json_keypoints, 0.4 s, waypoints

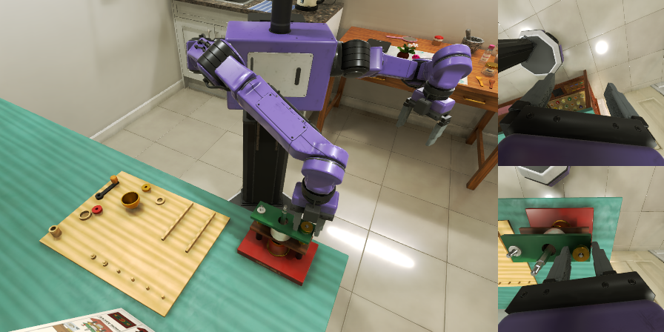R 579 54 971, 0 0 -100, 31 95 0, 40. L 290 409 1051, 0 0 -100, 87 50 0, 94. Base. Camera 978 -98 1553, -72 1 -69, 0 100 2
{"right": {"points": [578.4, 54.4, 1090.5, 569.4, 25.4, 970.6, 588.4, 82.7, 970.5]}, "left": {"points": [290.3, 409.8, 1170.8, 339.8, 438.0, 1050.8, 241.1, 380.9, 1050.8]}, "base": [0.0, 0.0, 0.000]}

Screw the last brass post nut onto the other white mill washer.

{"right": {"points": [577.7, 52.4, 1147.2, 568.6, 23.4, 1027.2, 587.7, 80.8, 1027.2]}, "left": {"points": [290.2, 409.5, 1170.9, 339.8, 437.7, 1050.9, 241.1, 380.7, 1050.9]}, "base": [0.2, 0.0, 0.000]}
